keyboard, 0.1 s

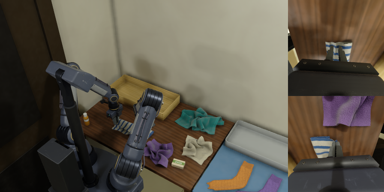R -78 1343 1283, 0 100 0, -57 0 -82, 2. L -249 1338 1412, 0 100 0, 57 0 82, 16. Base. Camera 1376, -3 63 78, 100 5 0

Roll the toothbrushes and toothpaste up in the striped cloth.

R> x2 L> a1 s2 z8
